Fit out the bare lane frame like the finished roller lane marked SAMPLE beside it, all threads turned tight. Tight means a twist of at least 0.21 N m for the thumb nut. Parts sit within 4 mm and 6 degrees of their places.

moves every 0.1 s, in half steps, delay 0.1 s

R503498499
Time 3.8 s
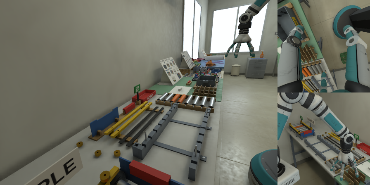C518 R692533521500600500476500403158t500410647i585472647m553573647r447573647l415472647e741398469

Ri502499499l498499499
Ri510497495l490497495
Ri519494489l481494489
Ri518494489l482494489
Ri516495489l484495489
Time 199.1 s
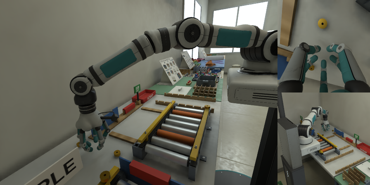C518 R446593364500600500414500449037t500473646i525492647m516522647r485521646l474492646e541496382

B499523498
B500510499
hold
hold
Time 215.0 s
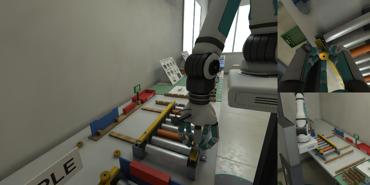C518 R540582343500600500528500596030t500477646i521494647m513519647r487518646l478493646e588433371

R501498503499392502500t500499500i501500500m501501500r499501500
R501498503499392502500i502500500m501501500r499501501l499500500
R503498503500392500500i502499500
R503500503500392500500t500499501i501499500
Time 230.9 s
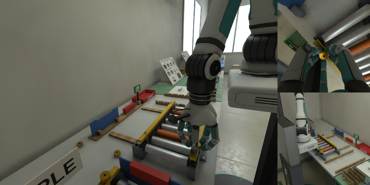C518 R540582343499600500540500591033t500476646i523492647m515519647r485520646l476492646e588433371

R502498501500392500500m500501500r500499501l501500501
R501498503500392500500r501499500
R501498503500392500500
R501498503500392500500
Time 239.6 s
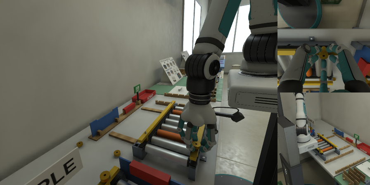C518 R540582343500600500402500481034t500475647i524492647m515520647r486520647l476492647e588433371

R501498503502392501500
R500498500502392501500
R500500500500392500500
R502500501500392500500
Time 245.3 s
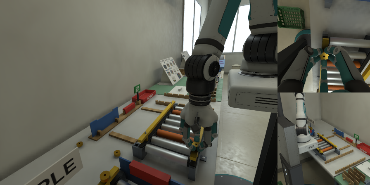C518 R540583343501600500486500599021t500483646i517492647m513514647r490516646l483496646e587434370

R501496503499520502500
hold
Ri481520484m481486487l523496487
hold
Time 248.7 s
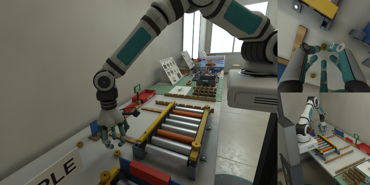C518 R468592364501600500417501445038t500473647i526491647m516522646r485522647l474491647e548466378

R504506500
hold
hold
hold
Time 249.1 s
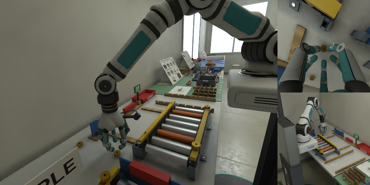C518 R468594364500600500417500445038t500473647i526491647m516522646r485522647l474491647e547467378

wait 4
R504510502
R504524502
R504534502
R502534501
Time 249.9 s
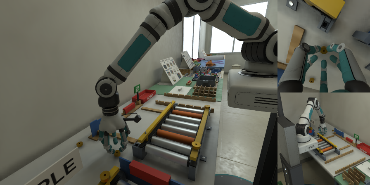C518 R468598364500600500417500445038t500473647i526491647m516522646r485522647l474491647e546469378

R504530500
R503522499
R502512501
hold
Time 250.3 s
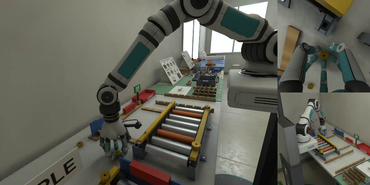C518 R468604364500600500417500445038t500473647i526491647m516522646r485522647l474491647e544473377

hold
hold
Rt500504500i497501500m498498500r502497500l504501500
Rt500505500i495502500m497496500r503496500l505502500
Rt500505500r503496500l505502500
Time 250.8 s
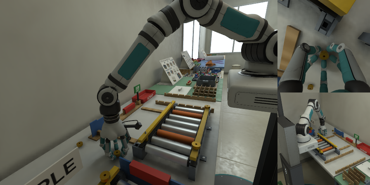C518 R468604364500600500417500445035t500475647i525492647m515521646r485521647l475492647e544473377

Rt500505500i495502500m497496500r503495500l505502500
Rt500505500i495502500m497496500r503495500l505502500
Rt500505500i495502500m497496500r503495500l505502500
Rt500501500i499500500m500499500r501499500
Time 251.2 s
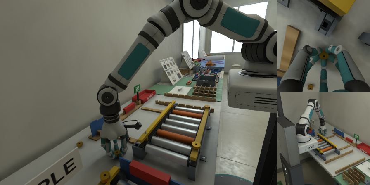C518 R468604364500600500417500445024t500481647i520493647m512517647r488516648l481494647e544473377

Rt500505497i492503496m496494496r505493495l508502496
Rt500510494i486505491m491488492r509487491l514504491
Rt500513492i481506488m488484489r512484488l518506488
Rm489485490
Rt500512494i482506490l517505490
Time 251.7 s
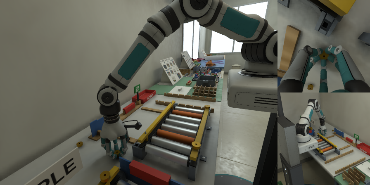C518 R468604364500600500417500445021t500482646i519494646m511516646r489515647l482495646e544473377

R504482500499498502500l517504490
R504458500499494502500
R513438501500474500500
R529432503501442498500
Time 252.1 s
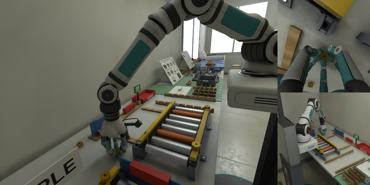C518 R469600364500600500418499443021t500482646i519494646m511515646r489514646l483495646e545470377

R539440506500418500500
R543452505500406500500
R545460506500400500500
R545460506500398500500m489486490r512486490
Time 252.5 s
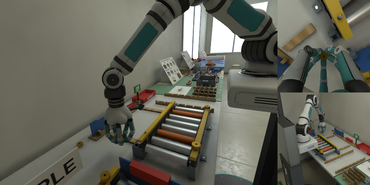C518 R475588365500600500458500409021t500482646i519494646m511515646r489514646l483495646e552459378

R545460506500400500500
R545462506500400500500
R545462506500400500500
R545462506502400501500
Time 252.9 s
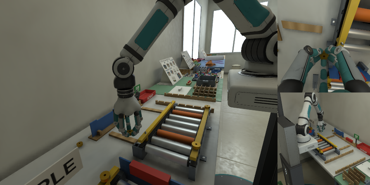C518 R485581366500600500531500405021t500482646i519494646m511515646r489514646l483495646e560450380

R545460506502400501500
R546462504501400498500
R542474504501406498500r513487490l517503491
R537498505500418500500
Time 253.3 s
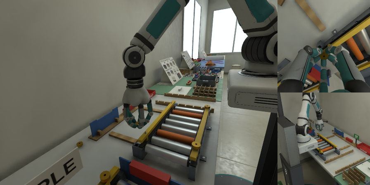C518 R494573367500600500587500450021t500482646i519494646m511515646r489514646l483495646e569442381

R526522505500442500500
R514536502501472498500
R504532500
R502514501
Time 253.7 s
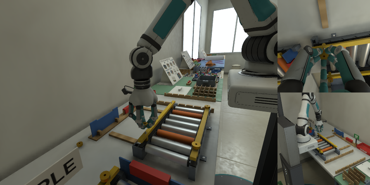C518 R499576368500600500600500491021t500482646i519494646m511515646r489515646l483495646e570441381

hold
hold
R504498502499500502500
hold
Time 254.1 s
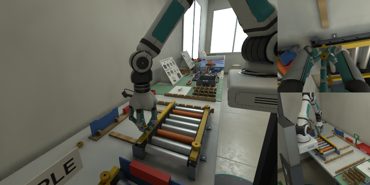C518 R499578368500600500600500491021t500482646i519494646m511515646r489515646l483495646e569442381

R502498501
R502500501
R502504501
R502506501
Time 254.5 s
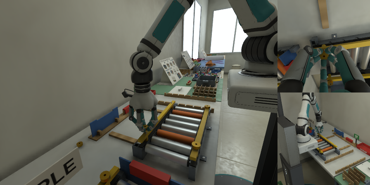C518 R499579368500600500600500491021t500482646i519494646m511515646r489515646l483495646e569442381

R502506501
R502504501
R503504499
R504504500
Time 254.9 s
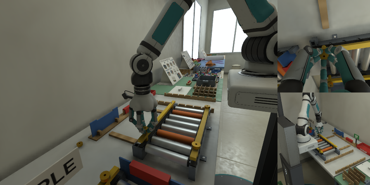C518 R499580368500600500600500491021t500482646i519494646m511515646r489515646l483495646e568443381

R504504502
R502504501
R502502501
R502500501500510500500
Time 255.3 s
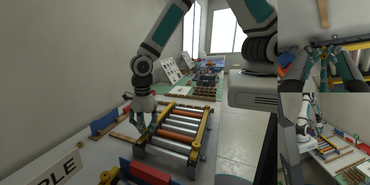C518 R499582368500600500600500491021t500482646i519494646m511515646r489515646l483495646e567444380

R502500501500528500500
R502500501500556500500
R502500501500584500500
R502500501500600500500
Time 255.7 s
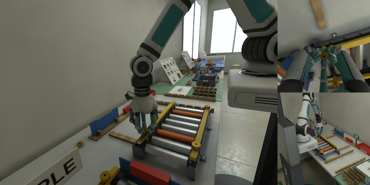C518 R499582368500600500596500470021t500482646i519494646m512515646r489515646l483495646e567444380

R502500501500606500500
R502500501500608500500
R502500501499608502500
R502500501499606502500
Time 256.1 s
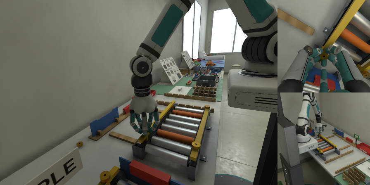C518 R499582368500600500549500413021t500482646i519494646m512515646r490515646l483495646e567444380

R502500501500606500500
R502500501498608499500t500512493i482507489m487487490l517502491
R502500501500608500500
R502500501500608500500
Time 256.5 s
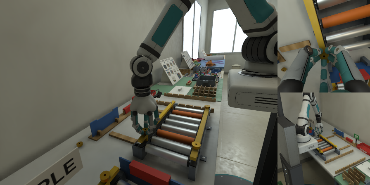C518 R499582368500600500474500403021t500482646i519494646m512515646r490515646l483495646e567444381

R500500500500606500500
R502500501500606500500
R502500501499606502500
R502500501499608502500
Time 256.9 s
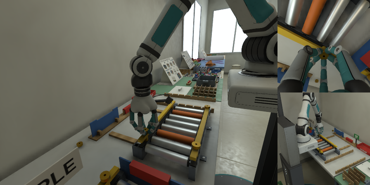C518 R499582368500600500413500450021t500482646i519494646m511515646r489515646l483494646e567444381

R502500501500608500500
R500500500500606500500
R502500501500606500500
R502500501499606502500
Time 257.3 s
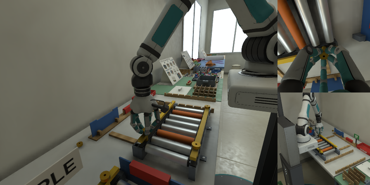C518 R499582368500600500403500526021t500482646i519494646m511515646r489514646l483494646e567444381

R502500501500608500500
R502500501500608500500
R502500501500606500500
R502500501499606502500
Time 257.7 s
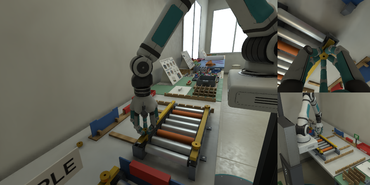C518 R499582368500600500450500587021t500482646i518494646m511515646r489514646l483494646e567444380

R502500501499606502500
R502500501500606500500
R502500501500606500500
R502500501500608500500i482506489m489486490r514488490l517503490
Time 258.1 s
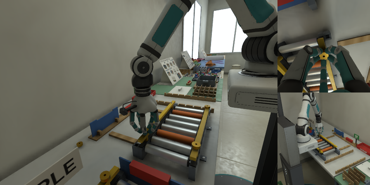C518 R499582368500600500525500597021t500482646i518494646m511515646r489514646l483494646e567444381

R502500501500608500500
R502502501500602500500
R502500501500566500500
R502500501500526500500
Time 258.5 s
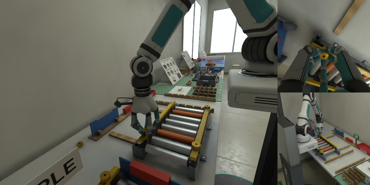C518 R499582368500600500586500552021t500482646i518494646m511515646r489515646l483494646e567444381

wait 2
Rt500510495i486505492m491489493r511490493l514502493
Rt500504498i494502497m496496497r504496497l506501497
R500500500t500499500i500500501m500501500r500501500l499500500
R502500501500496500500i501500500
R502498501500486500500t500499500m500500499r500500499
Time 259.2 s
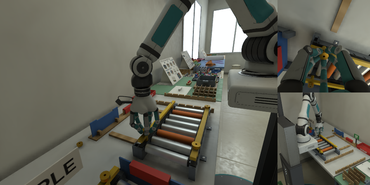C518 R499582368500600500591500541023t500482646i519494647m512516646r488516647l481495647e567444381

R502498501500472500500t500499500l500499500
R502498501499440502500t500497500i502499500m502501500r499502500l498499500
R504498502499410502500t500496500i503498500m503502500r499503500l496498500
R504496502500396500500i503499500m503502500
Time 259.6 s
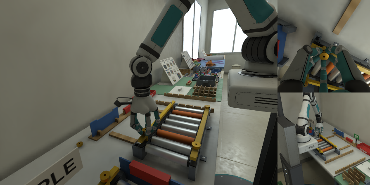C518 R499582368500600500579500561027t500480646i520493646m513518646r486517647l480494647e567444381

R504496502500392500500m501502500r499502500
R503498499500392500500t500499500m500501500
R504498502499392502500t500499500
R504498502499392502500
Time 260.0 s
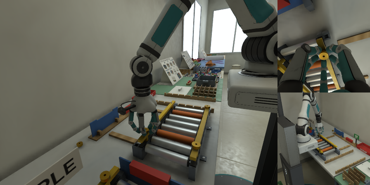C518 R499582368500600500513500599032t500477646i523492646m515520646r486520647l477492647e567444380

R504498502500392500500
R502498501500392500500
R502498501500392500500
R502498501500392500500
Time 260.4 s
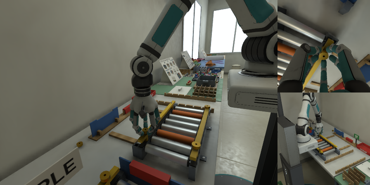C518 R499582368500600500439500579033t500476646i523492646m515520646r486520647l477492647e567444381

R502498501500392500500
R502498501500392500500
R504498502500392500500
R504498502500392500500
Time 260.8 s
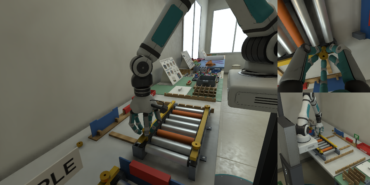C518 R499582368500600500401500512033t500476646i523492646m515520646r486520647l477492647e567444381

R502498501499392502500
R502498501499392502500
R502498501500392500500
R502498501500392500500
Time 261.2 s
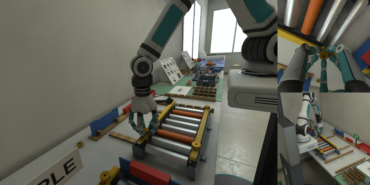C518 R499582368500600500422500437033t500476646i523492646m515520646r486520647l477492647e567444381

R500498500500392500500
R502498501500392500500
R502498501500392500500
R502498501499392502500
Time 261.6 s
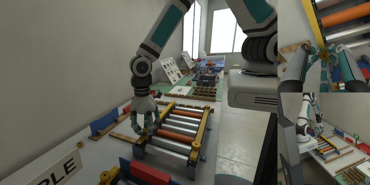C518 R499582368500600500490500400033t500476646i523492646m515520646r486520647l477492647e567444381

R502498501499392502500
R504498500502392501500
R504498500502392501500
R503498499500392500500
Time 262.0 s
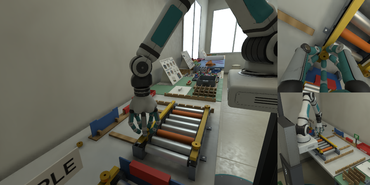C518 R499582368500600500564500423033t500476646i523492646m515520646r486520647l477492647e567444381

R502498501500392500500
R502498501499412502500
R504498500499454502500
R504498502500486500500
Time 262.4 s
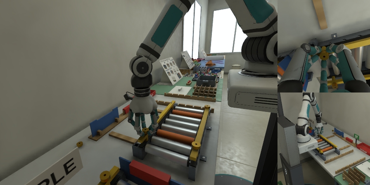C518 R499582368500600500599500487033t500476646i523492646m515520646r486520647l477492647e567444380

R502498501
hold
Rt500502501i497501500m499498501r502497500l503501500
Rt500504501i496502500m498497501r503495500l505502500
